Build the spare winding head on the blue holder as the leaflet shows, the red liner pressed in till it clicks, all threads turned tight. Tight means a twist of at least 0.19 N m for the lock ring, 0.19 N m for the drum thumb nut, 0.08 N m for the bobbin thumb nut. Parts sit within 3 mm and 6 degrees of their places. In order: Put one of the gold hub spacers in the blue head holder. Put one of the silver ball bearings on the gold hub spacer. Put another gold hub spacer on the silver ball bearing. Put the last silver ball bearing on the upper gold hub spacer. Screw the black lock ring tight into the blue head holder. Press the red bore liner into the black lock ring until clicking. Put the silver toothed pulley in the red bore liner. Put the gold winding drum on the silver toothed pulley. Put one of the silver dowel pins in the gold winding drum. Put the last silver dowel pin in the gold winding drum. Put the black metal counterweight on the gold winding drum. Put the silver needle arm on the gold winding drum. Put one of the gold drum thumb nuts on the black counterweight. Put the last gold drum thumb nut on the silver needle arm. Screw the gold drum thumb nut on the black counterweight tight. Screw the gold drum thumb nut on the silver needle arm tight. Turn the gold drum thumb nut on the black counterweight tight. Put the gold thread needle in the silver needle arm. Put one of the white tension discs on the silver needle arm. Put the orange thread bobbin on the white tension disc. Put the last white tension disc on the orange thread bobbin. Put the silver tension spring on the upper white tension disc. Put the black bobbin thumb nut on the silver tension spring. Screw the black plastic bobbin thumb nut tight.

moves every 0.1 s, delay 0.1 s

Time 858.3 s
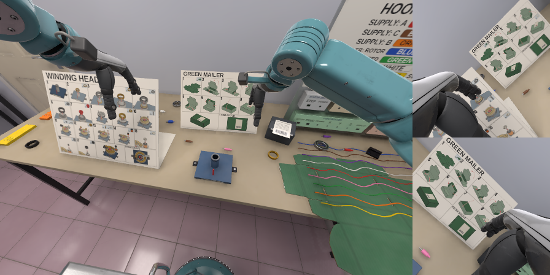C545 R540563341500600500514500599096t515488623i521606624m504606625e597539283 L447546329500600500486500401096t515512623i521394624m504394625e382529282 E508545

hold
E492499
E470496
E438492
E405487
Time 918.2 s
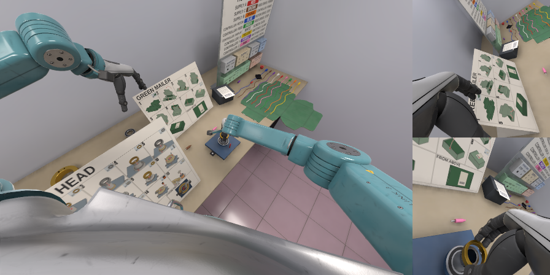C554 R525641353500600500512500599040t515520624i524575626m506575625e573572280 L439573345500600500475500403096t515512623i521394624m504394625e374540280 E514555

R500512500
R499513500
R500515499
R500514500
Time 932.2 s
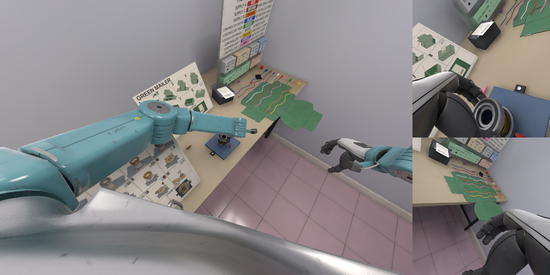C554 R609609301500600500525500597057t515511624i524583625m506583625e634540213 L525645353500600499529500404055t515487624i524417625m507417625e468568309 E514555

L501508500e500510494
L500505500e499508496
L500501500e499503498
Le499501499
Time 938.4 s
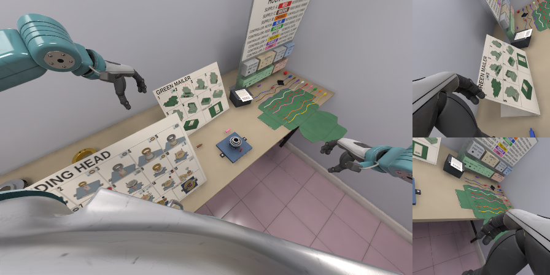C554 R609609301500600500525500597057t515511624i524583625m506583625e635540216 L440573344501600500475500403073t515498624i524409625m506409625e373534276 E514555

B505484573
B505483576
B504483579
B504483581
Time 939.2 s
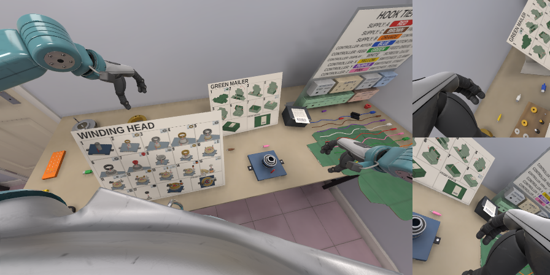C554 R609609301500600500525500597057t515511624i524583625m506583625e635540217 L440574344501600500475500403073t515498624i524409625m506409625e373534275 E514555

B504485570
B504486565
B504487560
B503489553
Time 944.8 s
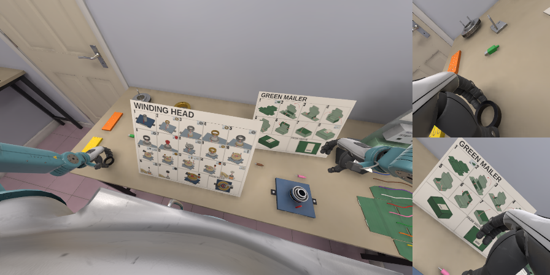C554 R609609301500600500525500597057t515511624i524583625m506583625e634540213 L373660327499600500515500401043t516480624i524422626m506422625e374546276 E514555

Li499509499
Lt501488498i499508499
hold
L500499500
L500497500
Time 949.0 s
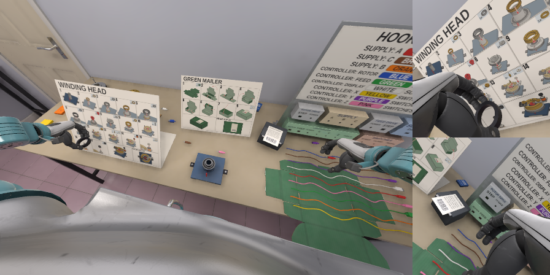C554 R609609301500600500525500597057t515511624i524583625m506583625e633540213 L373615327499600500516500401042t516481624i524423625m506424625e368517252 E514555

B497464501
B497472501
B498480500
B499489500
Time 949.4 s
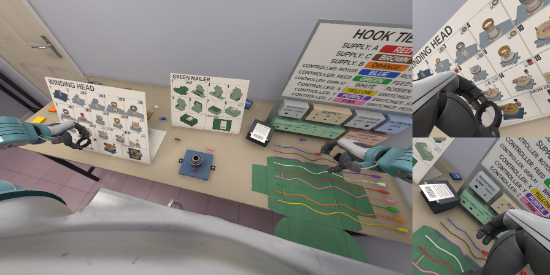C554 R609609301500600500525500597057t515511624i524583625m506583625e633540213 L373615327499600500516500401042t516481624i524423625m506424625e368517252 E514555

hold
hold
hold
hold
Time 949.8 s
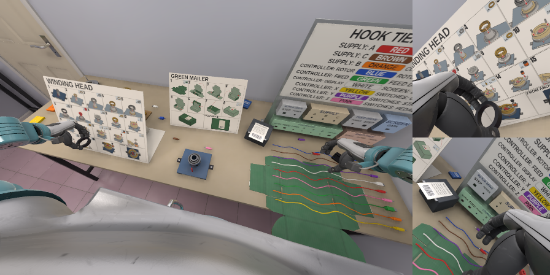C554 R610609301500600500525500597057t515511624i524583625m506583625e634540213 L373615327500600500516500401042t516481624i524423625m506424625e369517252 E514555

hold
L505498502
L510496504
L520493507
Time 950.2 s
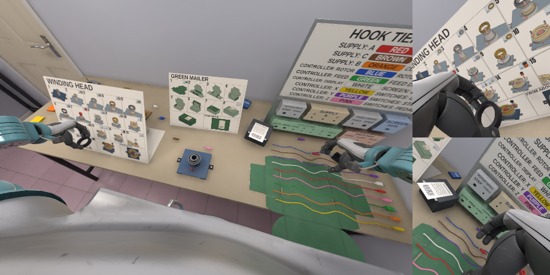C554 R609609301500600500525500597057t515511624i524583625m506583625e634540213 L375614328500600500516500401042t516481624i524423625m506424625e369517252 E514555

L529491510500501500500
L537488514
L542486515500501500500
L544485515500501500500
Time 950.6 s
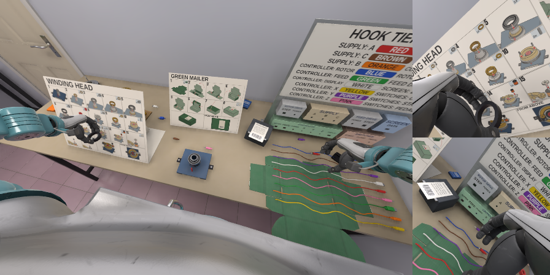C554 R609609301500600500525500597057t515511624i524583625m506583625e634540213 L389610333500600500515500401042t516481624i524423625m506424625e368519255 E514555

L545485514500501500500
L545484512500501500500
L545484511500502500500
L545485509
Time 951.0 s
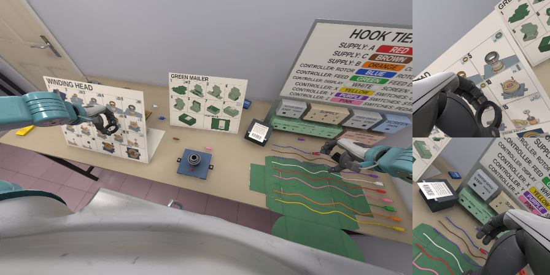C554 R609609301500600500525500597057t515511624i524583625m506583625e634540213 L408603338499600500513500401042t516481624i524423625m506424625e368526262 E514555

L546486507
L547488504500501499500
L547492502
L545500500500501500500
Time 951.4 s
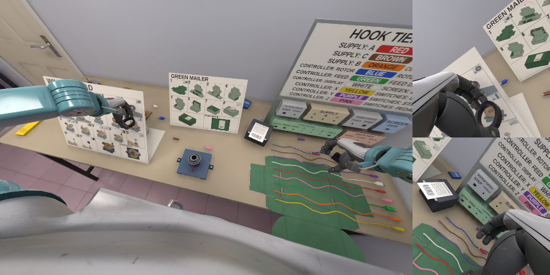C554 R609609301500600500525500597057t515511624i524583625m506583625e634540213 L428598340500600500512500401042t516481624i524423625m506424625e371538273 E514555

L544509498500501500500
L542518496
L540524494500501500500e523533527
L539528492
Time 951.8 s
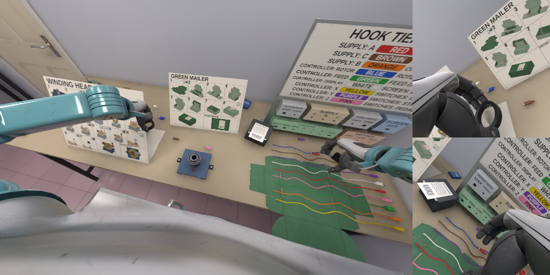C554 R609609301500600500525500597057t515511624i524583625m506583625e634540213 L446605338500600500511500401042t516481624i524423625m506424625e380552286 E514555

L538529491500501500500
L538529489500502500500
L537529487
L537529487
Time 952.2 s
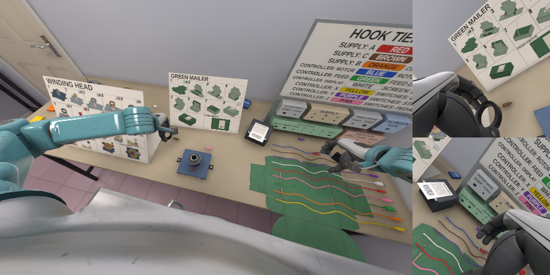C554 R609609301500600500525500597057t515511624i524583625m506583625e634540213 L462617334500600500509500400042t516481624i524423625m506424625e392566293 E514555

L537529486
L537528485500501500500e532527506
L536528485e532524504
L532525486e529521502
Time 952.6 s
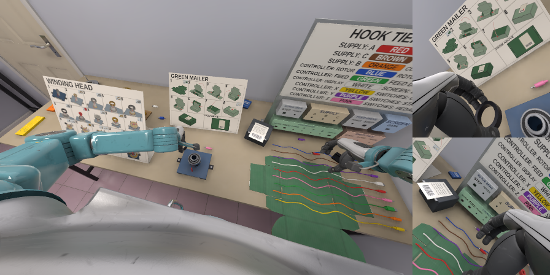C554 R609609301500600500525500597057t515511624i524583625m506583625e634540213 L477629328499600500508500400042t516481624i524423625m506424625e406579295 E514555

L527521488500501499500
L520515491
L513510494
L506504497
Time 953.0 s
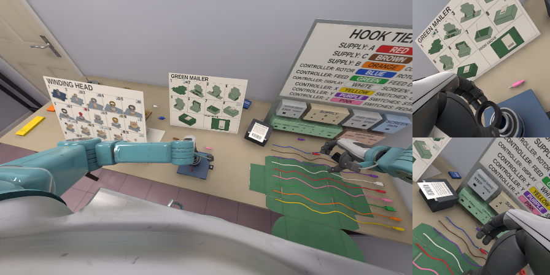C554 R609609301500600500525500597057t515511624i524583625m506583625e634540213 L486636324500600500507500400042t516481624i524423625m506424625e414585295 E514555

hold
L500500500
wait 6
L499501500
L498503500
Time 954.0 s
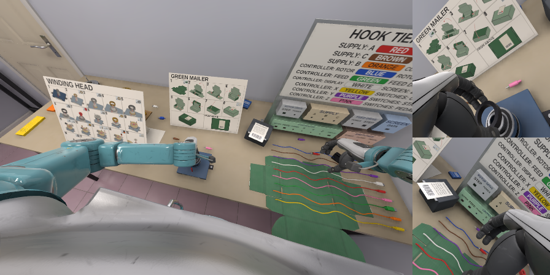C554 R609609301500600500525500597057t515511624i524583625m506583625e634540213 L486637323500600500507500400042t516481624i524423625m506424625e414585295 E514555

L498507500t500488498i498508499m501505499
L499509500
L499509500
L500508500
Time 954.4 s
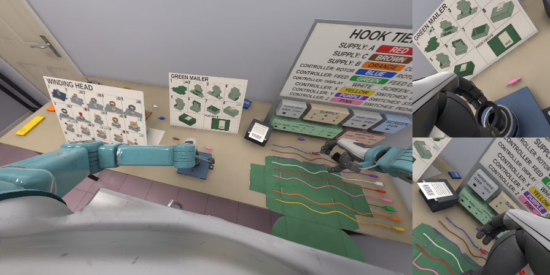C554 R609609301500600500525500597057t515511624i524583625m506583625e634540213 L486640323500600500507500400042t516481624i523423625m507424625e414586294 E514555

L500508500
L500508500
L500506500
L500504500
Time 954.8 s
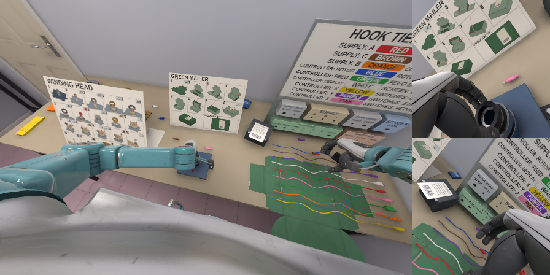C554 R609609301500600500525500597057t515511624i524583625m506583625e634540213 L486644323500600500507500400042t516481624i523423625m507424625e414587293 E514555

hold
hold
hold
L499500500500511500500
L499500500500525500500e480483506
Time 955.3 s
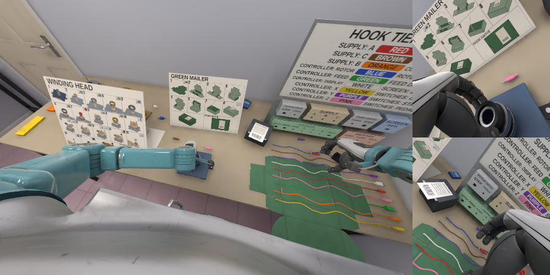C554 R609609301500600500525500597057t515511624i524583625m506583625e634540213 L486644323500600500506500400042t516481624i523423625m507424625e413586293 E514555

L500500500500540500500
L500500500500551500500
L500500499500556500500e472462510
L500501499500555500500t500490498i499506499m500504499
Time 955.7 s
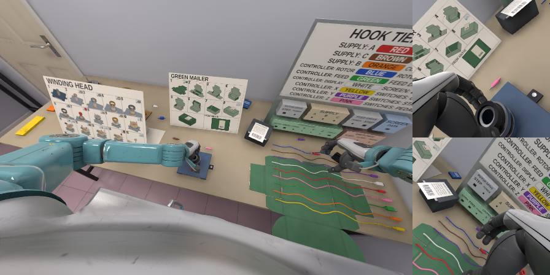C554 R609609301500600500525500597057t515511624i524583625m506583625e634540213 L486644324499600500448500415042t516481624i523423625m507424625e402573297 E514555

L500500499500546499500t500497500i500502500m500501500
L499500499499532499500t500501500i500499500m500499500
L500500499499507499500t501502500i500499500
L500500499499483500500t501502500i500498500m500499500
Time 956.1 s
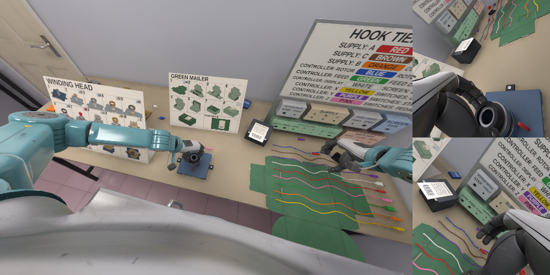C554 R609609301500600500525500597057t515511624i524583625m506583625e634540213 L486644324500600500410500456045t516482624i523422626m507422625e400564301 E514555

L500500499500462500500t501502500i500498500m500498500e502528484
L499500501501449500500t499497500i501500500m499500500
L500499502501443500500t499495500i501500500m499500500
L500499502501444500500e532537491
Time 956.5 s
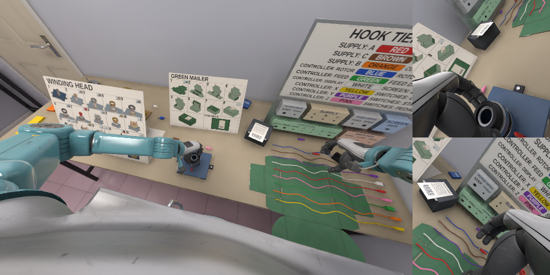C554 R609609301500600500525500597057t515511624i524583625m506583625e634540213 L486644323500600499447499415047t516482624i524420626m506420625e404578295 E514555

L500499501501453500500t499500500i500501500
L500499501501467501500t501496500i499503500m500502500
L500499501501492501500t501490498i499506499m500505499
L501499501501516500500t502487498i499507499m500506499
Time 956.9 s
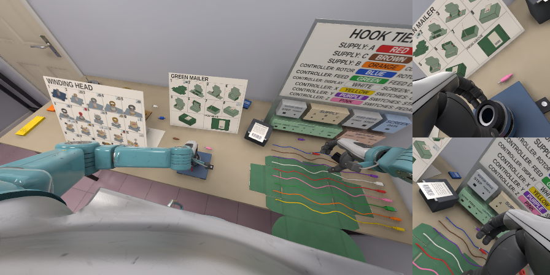C554 R609609301500600500525500597057t515511624i524583625m506583625e634540213 L486644323500600499502499400045t514481624i524421626m506421625e413586293 E514555

L500500501501537500500e473474507
L500500501500551500500t501487497i500507499m500505499
L500499501500556500500
L501499500500555499500t500490498i500505499m500504499
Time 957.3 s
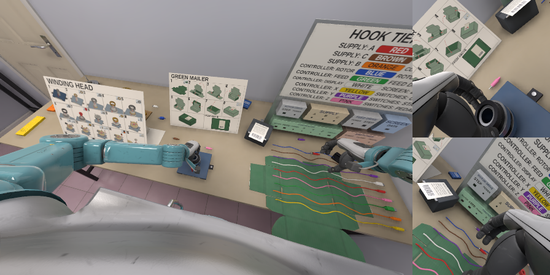C554 R609609301500600500525500597057t515511624i524583625m506583625e634540213 L486644324499600500448499415043t515480624i524422625m506423625e402574296 E514555

L501499500499546499500t500497500i500502500m500501500e493465519
L501499500499531499500t501501500i499499500m500499500
L501499500500507499500t501502500i499498500m500499500
L500499499500483500500t501502500i500497500m500498500
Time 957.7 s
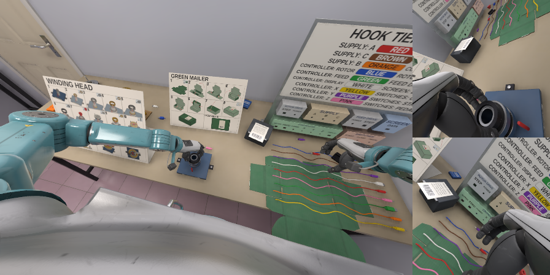C554 R609609301500600500525500597057t515511624i524583625m506583625e634540213 L486644323500600500410500456045t515482624i524422625m505422625e400564301 E514555

L500500499500462500500t500501500i500497500m500497500
L500500501500449500500t500497500i501503500m501500500e512535484
L500500502501443500500t500495500i500505500m501500500
L500499502501444500500m501500500
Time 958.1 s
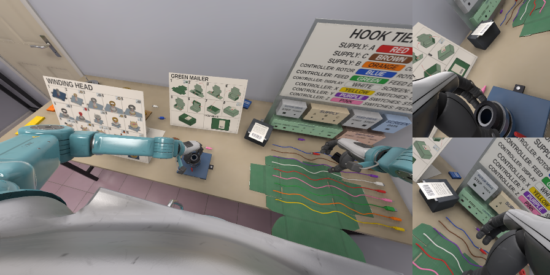C554 R609609301500600500525500597057t515511624i524583625m506583625e634540213 L486644323500600499448499415047t515482624i524421625m506420625e404578295 E514555

L500499500501453500500t501500500i499500500
L500499501501468501500t502494499i500502500m500502500e526519497
L500500501501493501500t502490498i499505499m500505499
L500500501501517501500t501487498i500506499m500506499
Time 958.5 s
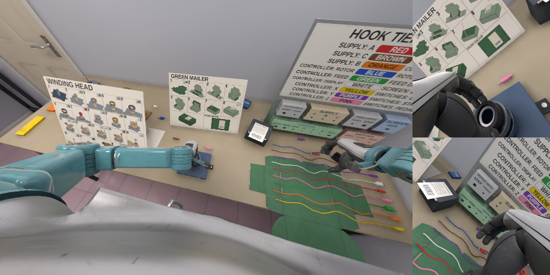C554 R609609301500600500525500597057t515511624i524583625m506583625e634540213 L486644323500600499501499400045t515481624i524422625m506421625e413586293 E514555

L500500501501537500500
L500500501500550500500t501487498i500507500m500504500e468466509
L500500501500556500500
L500500500499556500500t501490499i500505500m500503500
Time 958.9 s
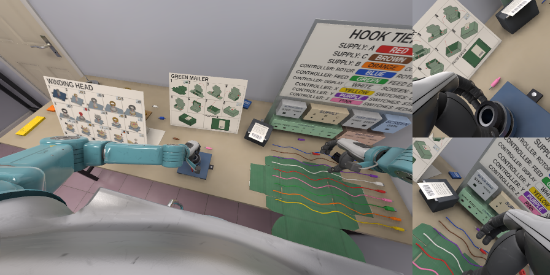C554 R609609301500600500525500597057t515511624i524583625m506583625e634540213 L486644324499600500448500415043t515480624i524423625m506423625e402574296 E514555

L500500500499547499500t500497500i500501500m500501500
L500500500500532498500t500501500i500499499m500500499e500473517
L500500500500506499500t500501500m500498500
L500500500500483500500t500502500i500498500m500498500
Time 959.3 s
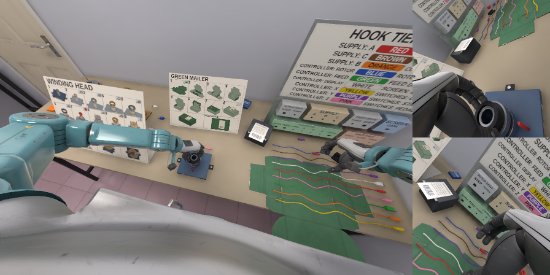C554 R609609301500600500525500597057t515511624i524583625m506583625e634540213 L486644324500600501410500456045t515482624i524422625m506422625e400564301 E514555

L500500500500463500500t500502500i500497500m500497500
L500499501500449500500t501500500i500503500m500502500
L500499501500443500500i500505500m500505500e523539486
L501499501501444500500m500504500
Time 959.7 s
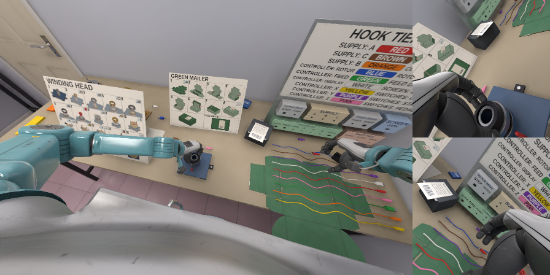C554 R609609301500600500525500597057t515511624i524583625m506583625e634540213 L486644323500600499448499415047t515483624i524421625m506421625e404578294 E514555

L501499501501453500500t500498500i499500500m500499500
L500500500501467501500t500492499i499501500m500501500e526520496
L499500500501492501500t501487498i499503500m500504499
L500500500501517501500t501487498i500506499m500505499
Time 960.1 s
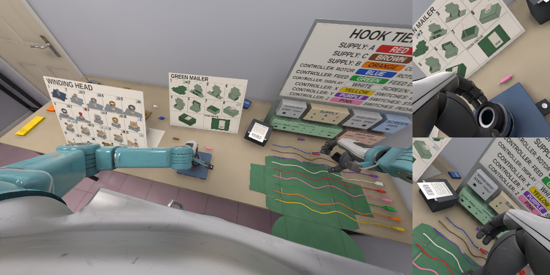C554 R609609301500600500525500597057t515511624i524583625m506583625e634540213 L486644324500600500502499400044t515482624i524423625m506423625e413586292 E514555

L499500501501538500500t502487498i500508499m500506499
L500500501500551500500t500487498e467466509
L500500500500556500500i499507499
L500500500499556500500t500490498i499505499m500504499
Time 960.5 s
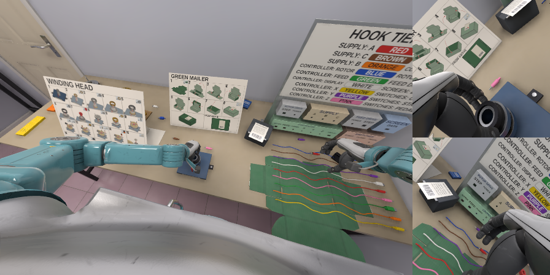C554 R609609301500600500525500597057t515511624i524583625m506583625e634540213 L486644324499600500448500415042t516481624i524424625m506424625e402575296 E514555

L500500500499546499500t500497500i500502500m500501500e492464519
L500499500500532499500t501501500i500499500m500499500
L500499500500507499500t501501500i500498500
L500500500499483500500t501502500i500498500m500498500
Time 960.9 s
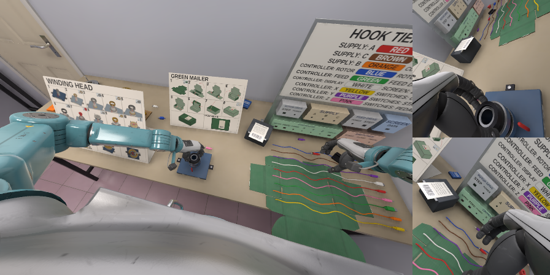C554 R609609301500600500525500597057t515511624i524583625m506583625e634540213 L486644324500600501410500456045t516483624i524423625m506423625e400565301 E514555

L500500500499462500500t500502500i500497500m500497500
L500500500501450500500t499500500i500503500m501500500
L500499501501444500500i500505500e523539486
L500499501501444500500m501500500
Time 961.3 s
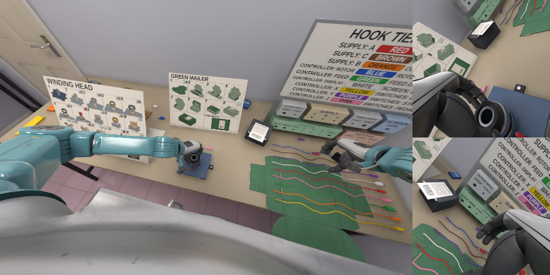C554 R609609301500600500525500597057t515511624i524583625m506583625e634540213 L486644323500600499447499415048t516484624i524422625m507421625e404578294 E514555

L500499501501453500500t500496500i499501500m500501500
L500500500501468501500t501491499i499502500m499503499e526520496
L500500500501493501500t501486498i499504499m499506499
L500500500501517500500i499505499
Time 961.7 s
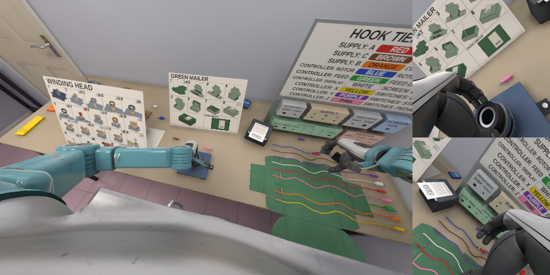C554 R609609301500600500525500597057t515511624i524583625m506583625e634540213 L486644324500600500502500400044t515482624i524423625m506423625e413587292 E514555

L500500501500537500500t501486498i499507499m500506499
L500500501500550500500e468465509
L500500500500556500500
L500500500500556500500t500490498i500505499m500504499
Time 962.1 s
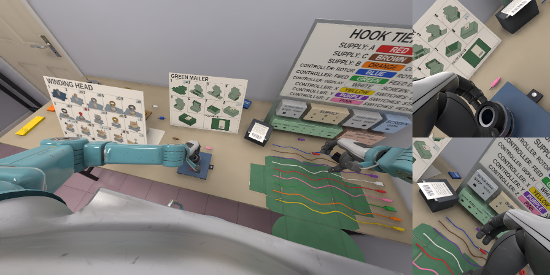C554 R609609301500600500525500597057t515511624i524583625m506583625e634540213 L486644324499600500448500415043t515481624i524424625m506424625e402575296 E514555

L500500500500546499500t500497500i500502500m500501500
L500500500499532499500t500501500i500499500m500499500
L500499500499507499500t500502500
L500500500500483500500t500502500i500498500m500498500e499512493
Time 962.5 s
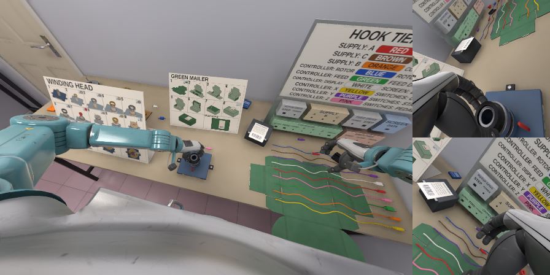C554 R609609301500600500525500597057t515511624i524583625m506583625e634540213 L486644324500600500410500456045t515483624i524423625m506423625e400566300 E514555

L500500499500462500500t500502500i500497500m500497500
L500500500500450500500t500497500i500500501m501500500
L500499501501444500500t500495500i500501500m501500500e523538486
L501499501501444500500i500501500m501500500
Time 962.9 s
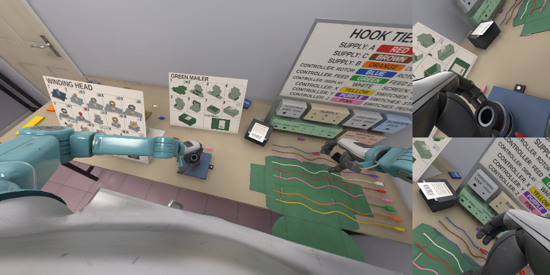C554 R609609301500600500525500597057t515511624i524583625m506583625e634540213 L486644323500600499447499415048t515483624i524421626m506421625e404578294 E514555

L501499501501453500500t500499500
L500500501501466500500t501495499i500503500m499502500
L500500501501481501500t501490498i500505499m499505499
Lt502486498i499507499m499507499
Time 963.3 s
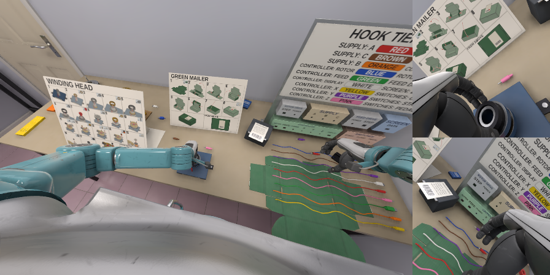C554 R609609301500600500525500597057t515511624i524583625m506583625e634540213 L486644323500600500504500400045t514482624i524422626m507422625e414588291 E514555

L501499501
Lt503486498i499507499
hold
L500499501500506500500
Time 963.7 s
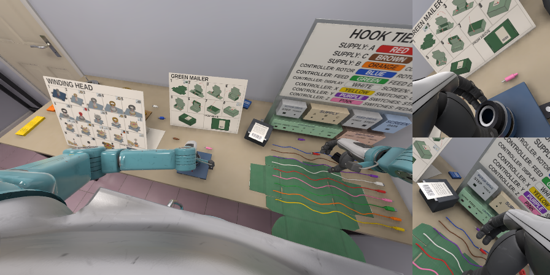C554 R609609301500600500525500597057t515511624i524583625m506583625e634540213 L486644323499600500507500400042t513481624i524423625m506424625e415589291 E514555

L500499501500517500500e486487505
L501500501500531499500
L501500501500545499500
L501500501500554500500e468463511
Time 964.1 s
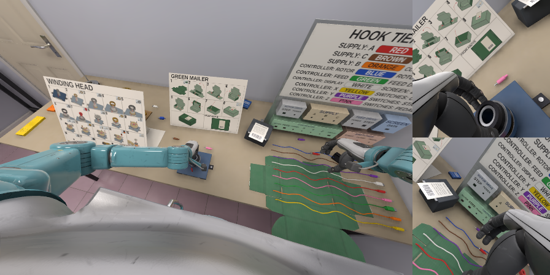C554 R609609301500600500525500597057t515511624i524583625m506583625e634540213 L486645324499600500466500406042t514481624i524423625m506424625e406581293 E514555

L501500500500558500500
L501500499499552499500t501493499i500503500m500502500
L501499499499540498500t500501500i500501500m500501500
Li500499500m500499500
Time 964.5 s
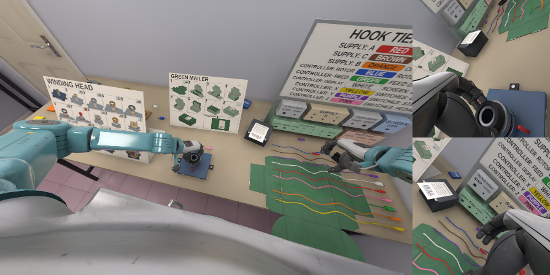C554 R609609301500600500525500597057t515511624i524583625m506583625e634540213 L486644324500600500412500452044t514481624i524423625m505423625e400566300 E514555

L500500500500494500500t500502500i500498500m500498500
L500500499500472501500t500501500i500497500m500497500e500521487
L500500500500455500500t500502500i500497500m500497500
L500500502501445500500t501499500i500505500m501500500e517537484
